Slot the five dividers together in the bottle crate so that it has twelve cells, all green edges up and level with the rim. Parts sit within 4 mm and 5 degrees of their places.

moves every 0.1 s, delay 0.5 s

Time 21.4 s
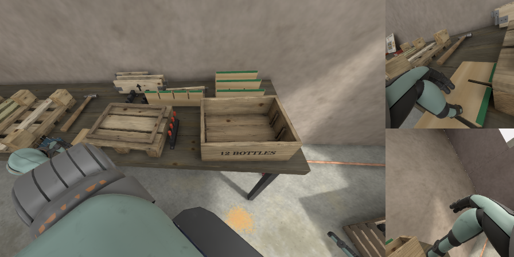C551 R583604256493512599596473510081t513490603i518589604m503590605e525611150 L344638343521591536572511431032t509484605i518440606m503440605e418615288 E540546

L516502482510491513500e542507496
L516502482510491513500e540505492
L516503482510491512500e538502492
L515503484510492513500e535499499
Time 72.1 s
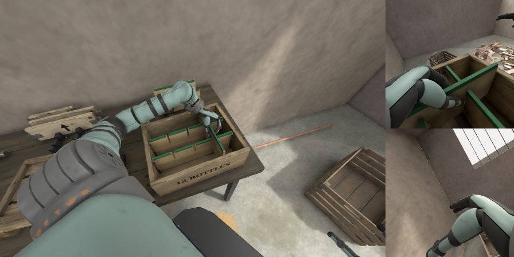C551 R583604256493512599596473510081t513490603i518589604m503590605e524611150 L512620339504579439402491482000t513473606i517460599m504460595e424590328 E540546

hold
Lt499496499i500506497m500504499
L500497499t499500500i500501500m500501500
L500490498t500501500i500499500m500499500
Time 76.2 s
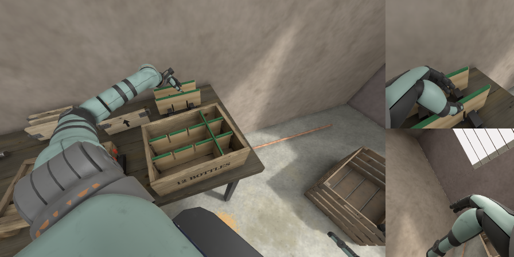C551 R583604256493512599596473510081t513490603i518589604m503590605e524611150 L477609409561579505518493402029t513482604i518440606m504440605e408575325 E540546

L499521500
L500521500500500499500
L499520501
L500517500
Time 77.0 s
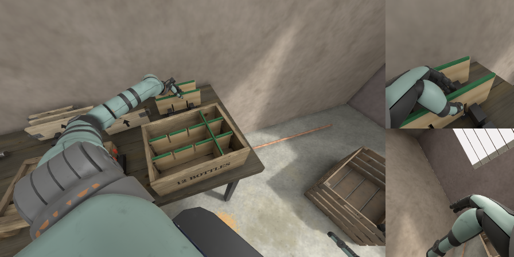C551 R583604256493512599596473510081t513490603i518589604m503590605e524611150 L476621409562579505517493402029t513482604i518440606m504440605e410581323 E540546

hold
Lt501493500i500506500m500506500
Lt501485500i500512499m500513497
Lt501485499i500516495m500515493
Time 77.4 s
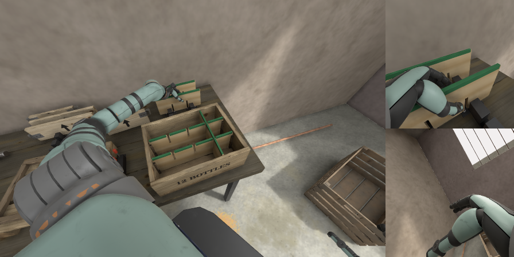C551 R583604256493512599596473510081t513490603i518589604m503590605e524611150 L476626409562579505518493402029t513482604i518440606m504440605e411585323 E540546

Lt501489499i499516494m500515492
Lt501493499i499515493m501514491
Lt501489498i498514492m501512492
Lt501483496i499514492m501512490
Lt501477493i498513492
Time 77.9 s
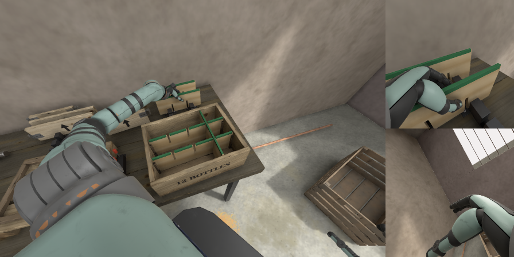C551 R583604256493512599596473510081t513490603i518589604m503590605e524611150 L476626409562579505518493402013t513474605i518447605m504448604e411585323 E540546

Lt501473491i497511493
Lt501472490i499511493
Lt501471489
hold
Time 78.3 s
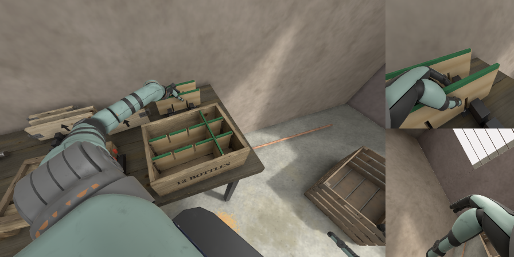C551 R583604256493512599596473510081t513490603i518589604m503590605e524611150 L476626409562579505518493402001t513473606i519460600m503460597e411585323 E540546

hold
L500489499
L500480499
L500470499
L500462498
L500454499
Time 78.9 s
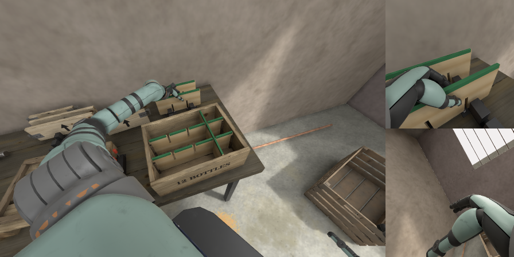C551 R583604256493512599596473510081t513490603i518589604m503590605e524611150 L476626409562579505518493402000t513472606i518460600m504459597e411585323 E540546

L500450499
L500454498e496477506
L500460498e497481504
L500470499
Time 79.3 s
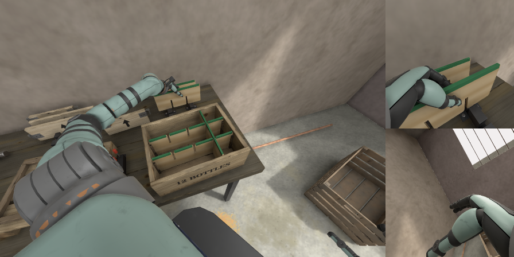C551 R583604256493512599596473510081t513490603i518589604m503590605e524611150 L476617409562579505518493402000t513472606i518460600m504459597e410581324 E540546

L500479499
L501488499
hold
hold
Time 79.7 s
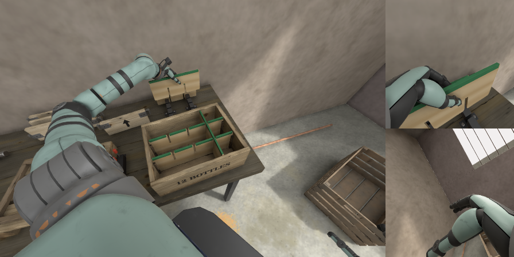C551 R583604256493512599596473510081t513490603i518589604m503590605e524611150 L476597409562579505518493402000t513472606i518460600m504459597e407570326 E540546

hold
hold
hold
L499498498
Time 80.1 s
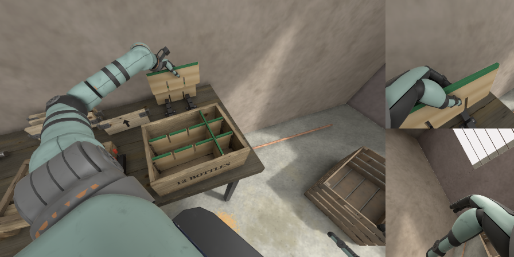C551 R583604256493512599596473510081t513490603i518589604m503590605e524611150 L476590409562579505518493402000t513472606i518460600m504459597e406565327 E540546

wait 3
L501498494500503500500
L503497489500506500500
L504497484500509500500
L504497480500512500500
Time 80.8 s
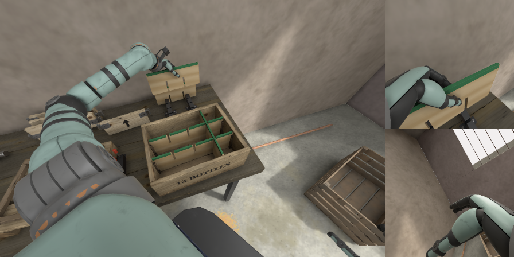C551 R583604256493512599596473510081t513490603i518589604m503590605e524611150 L476590409562579505518493402000t513472606i518460600m504459597e406565327 E540546

L505497474500515500500
L506497470500517500500
L507497469500518500500
L508497468500519500500
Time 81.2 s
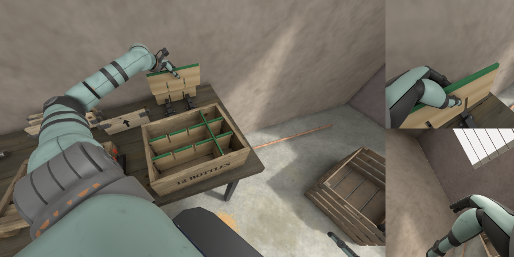C551 R583604256493512599596473510081t513490603i518589604m503590605e524611150 L477590405562579500509493401000t513472606i518460600m504459597e404565325 E540546

L508498467499519500500
L508498468499519500500
L508497468500520500500
L508497467500520500500
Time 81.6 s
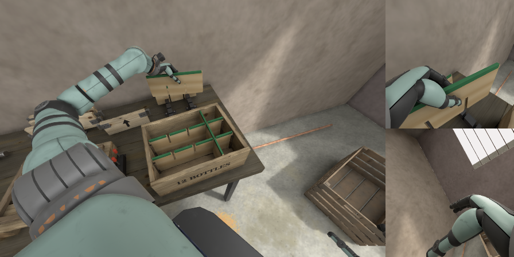C551 R583604256493512599596473510081t513490603i518589604m503590605e525611150 L479590395560579487488493401000t513472606i518460600m504459597e401565323 E540546

L509497467499519500500e500506498
L509497467499519500500e501506499
L508497467500520500500e502505500
L509497467500520500500
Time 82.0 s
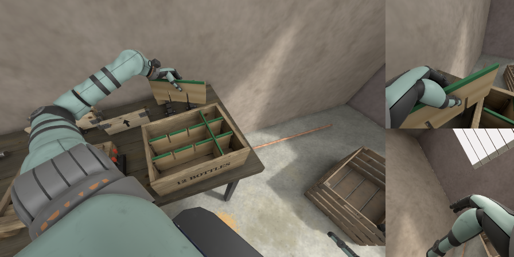C551 R583604256493512599596473510081t513490603i518589604m503590605e525611150 L482589380554579471460493408000t513472606i518460600m504459597e399567320 E540546

L509497467500519500500
L509497467500519500500
L509498467499520500500
L509498467499519500500
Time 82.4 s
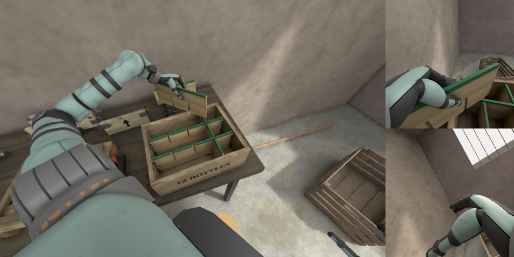C551 R583604256493512599596473510081t513490603i518589604m503590605e524612150 L485589365543579456436493424000t513472606i518460600m504459597e399569318 E540546

L509497468500518500500
L508497470500518500500
L507501474500515501500
L506506479500512501500
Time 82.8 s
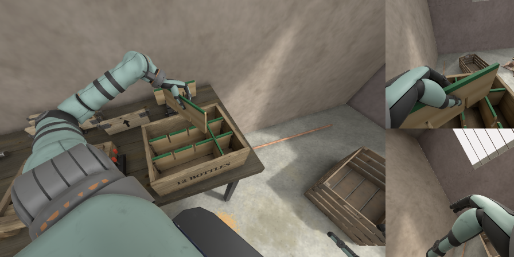C551 R583605256493512599596473510081t513490603i518589604m503590605e525612150 L489589351529579446416493446000t513472606i518460600m504459597e400570319 E540546

L504510487499507500500
L502511494499503500500
L500506498500501500500
L500501499
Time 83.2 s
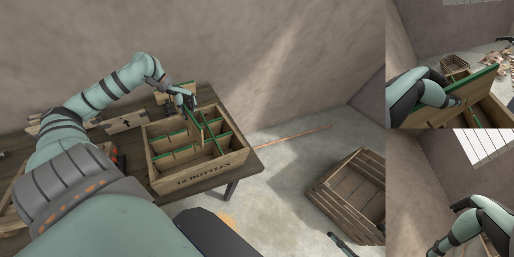C551 R583605256493512599596473510081t513490603i518589604m503590605e524612150 L491589337513579440405493470000t513472606i518460600m504459597e402570322 E540546

hold
hold
L500500499e501505499
L500503499501500500500
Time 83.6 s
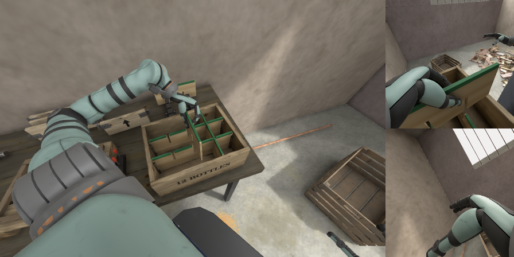C551 R583605256493512599596473510081t513490603i518589604m503590605e524612150 L492593333507579439402493479000t513472606i518460600m504459597e404572322 E540546

L500504499
L500504499
L500503499
L501502498
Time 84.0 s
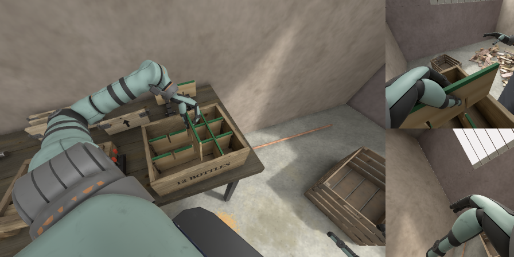C551 R583605256493512599596473510081t513490603i518589604m503590605e524612150 L492594333507579439402493479000t513472606i518460600m504459597e404573322 E540546

L501503498
L500503499
L500503499
L500502499
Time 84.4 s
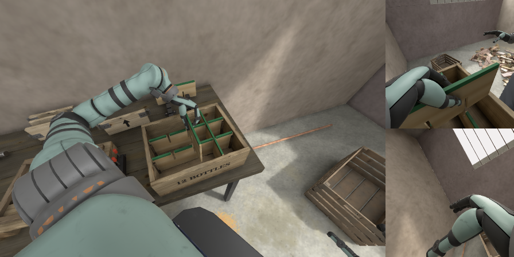C551 R583605256493512599596473510081t513490603i518589604m503590605e524611150 L492596333507579439402493479000t513472606i518460600m504459597e404575321 E540546

L500501499
hold
hold
hold
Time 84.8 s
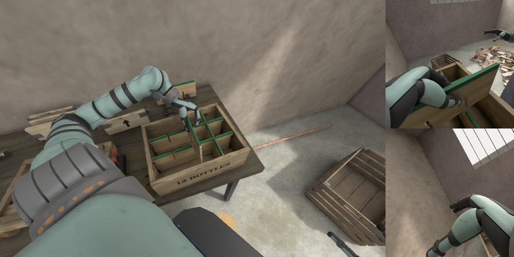C551 R583605256493512599596473510081t513490603i518589604m503590605e524611150 L492598333507579439402493479000t513472606i518460600m504459597e404576321 E540546

L501502499
L501508499
L500515499
L500520499
L500524499
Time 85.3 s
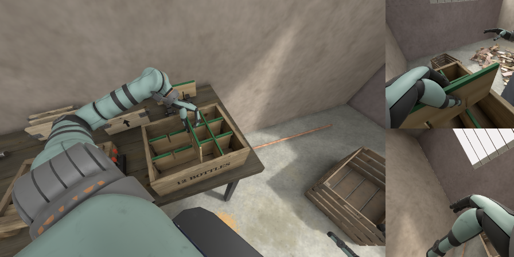C551 R583605256493512599596473510081t513490603i518589604m503590605e524611150 L492600333507579439402493479000t513472606i518460600m504459597e404577321 E540546

L500525499
L501525499e505518492
L501524499e506518492
L500519499
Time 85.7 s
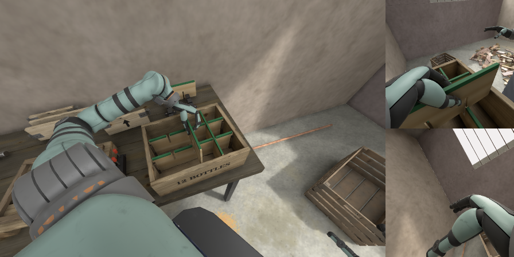C551 R583605256493512599596473510081t513490603i518589604m503590605e524611150 L492605333507579439402493479000t513472606i518460600m504459597e405581319 E540546

L500513499
L500508499
L500504499
L500501499
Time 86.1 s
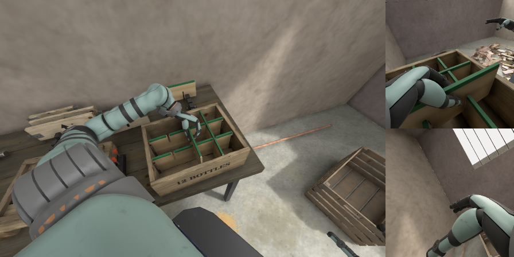C551 R583605256493512599596473510081t513490603i518589604m503590605e524611150 L492616333507579439402493479000t513472606i518460600m504459597e406587316 E540546

L501499499501501500500
hold
L500498499
Lt498494498i499509495m500508494
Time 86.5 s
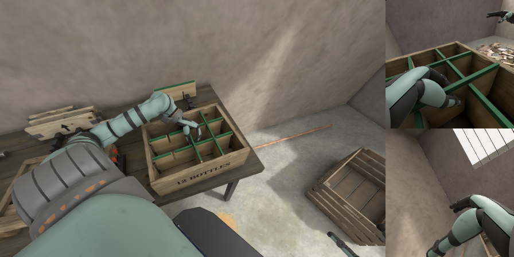C551 R583605256493512599596473510081t513490603i518589604m503590605e524612150 L492623333507579439402493479000t513472606i518460600m504459597e407591314 E540546

Lt499498499i500503498m500503498
L500497499t500501500i500499500m500499500
L500490499m500497501
L500480499t501500500i500497501m500497501
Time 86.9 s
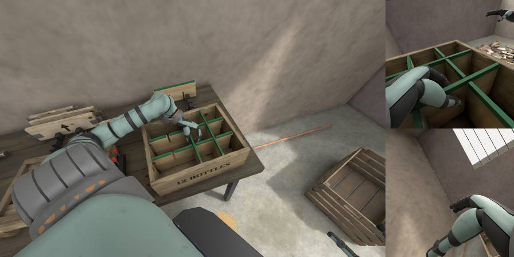C551 R583605256493512599596473510081t513490603i518589604m503590605e524612150 L492624333507579440402493480000t513472606i518460600m504459597e408592314 E540546

L500470499t500501500m500497501
L500462499t500505499i500492502m500493503
L500457502499498500500t500510498i500484503m500484505e495478510
L498458509499495500500t500507498i500484503m500484506
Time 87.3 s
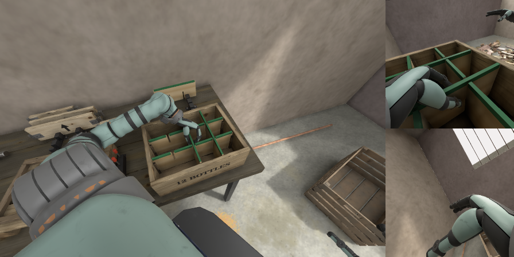C551 R583605256493512599596473510081t513490603i518589604m503590605e524611150 L492623333507579440402493480003t513475606i518459600m504460596e407591314 E540546

L493470521500490500500t500504499i500489503m499488505
L490483532500485500500m499495503
L489492537499482500500t500499500i500499501
L488497539500481500500m500500501
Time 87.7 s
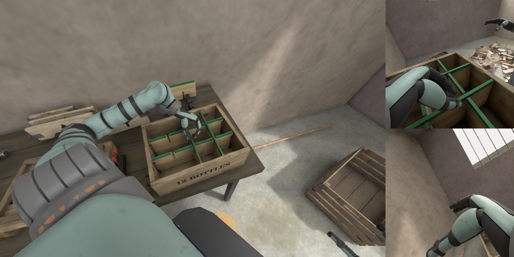C551 R583605256493512599596473510081t513490603i518589604m503590605e524612150 L492610333507580440402493480010t513477606i518454602m504454599e405584318 E540546

L488499539500481500500
L489499538500481500500e500503499
L489499538501481500500
L489500538501481500500
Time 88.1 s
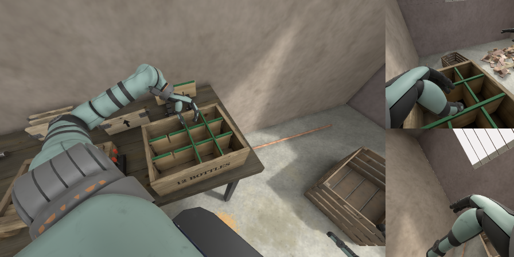C551 R583605256493512599596473510081t513490603i518589604m503590605e525612150 L489599345518579442408493462030t513483605i518440605m503440604e403576320 E540546

L489499538501481500500
L489499538501481500500
L489499538501481501500
L489499538500481501500
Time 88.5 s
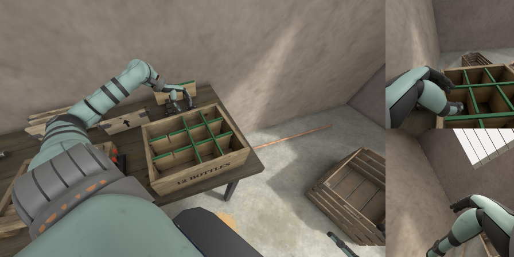C551 R583605256493512599596473510081t513490603i518589604m503590605e524611150 L484598365536579450425493435029t513482605i518440605m504440605e402575319 E540546

L489500538501481500500
L489500538501481500500
L490499538501481500500
L490499538501481501500
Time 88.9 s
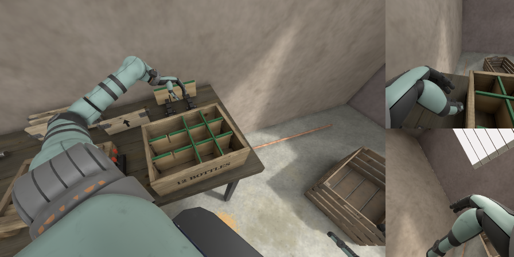C551 R583604256493512599596473510081t513490603i518589604m503590605e524611150 L480598381547579460443493418029t513482605i518440605m504440605e403575321 E540546

L489499537501481501500
L490499537501481500500
L490500538501481500500
L491503537500481501500
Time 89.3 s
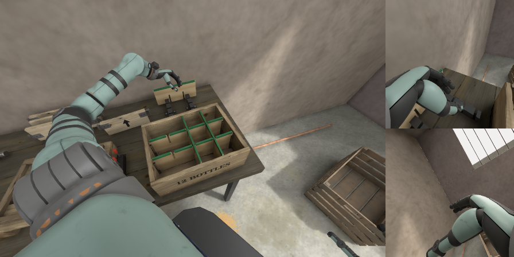C551 R583604256493512599596473510081t513490603i518589604m503590605e525611150 L476598399557578475468493405029t513482605i518440605m504440605e406573324 E540546

L496512529500485501500
L500521521501489501500
L502522511501493501500
L504517503
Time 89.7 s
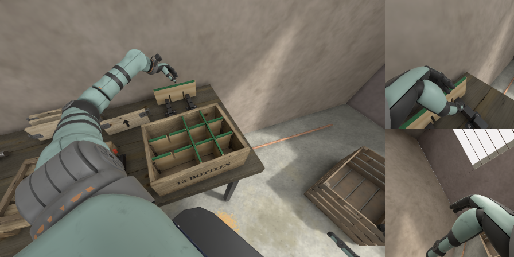C551 R583604256493512599596473510081t513490603i518589604m503590605e524611150 L471598419562578494500493400029t513482605i518440605m504440605e413571331 E540546

L503509499
hold
hold
hold
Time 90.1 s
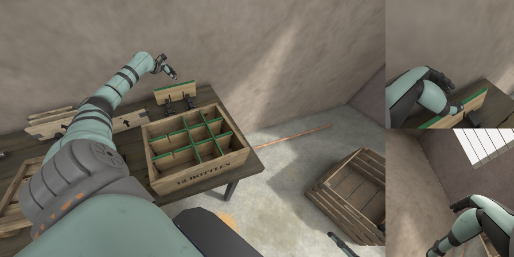C551 R583605256493512599596473510081t513490603i518589604m503590605e524611149 L470605429562578504516492402029t513482605i518440605m504440605e420573334 E540546

L501506499
L501513499501500500500
L500518499
L500520500
L500521500
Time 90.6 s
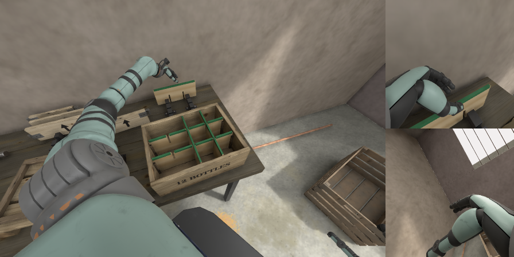C551 R583604256493512599596473510081t513490603i518589604m503590605e524611150 L470609430562579505518493402029t513482605i518440605m504440605e422575335 E540546

L500520501
L499517501
L500513499
L500505499
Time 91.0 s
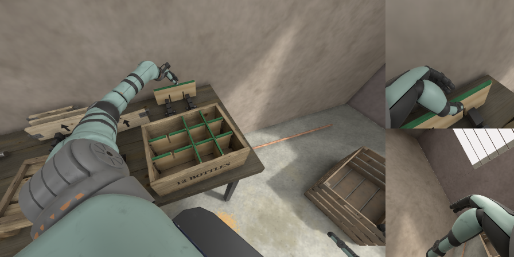C551 R583604256493512599596473510081t513490603i518589604m503590605e524611150 L471614430562579506518493402029t513482605i518440605m504440605e423578334 E540546

L500500499
hold
hold
hold
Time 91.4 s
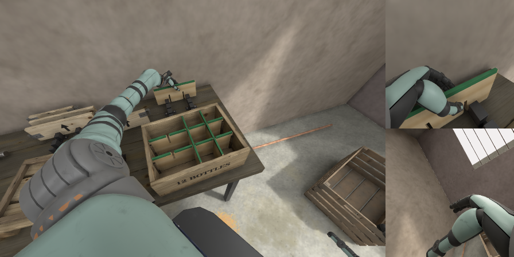C551 R583604256493512599596473510081t513490603i518589604m503590605e524611149 L470625431562579506517493402029t513482605i518440605m504440605e428583334 E540546

hold
hold
L500497499
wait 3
Lt501487500i500508501m500508501
Lt501484499i500516495m500515493
Li500516495m500515493
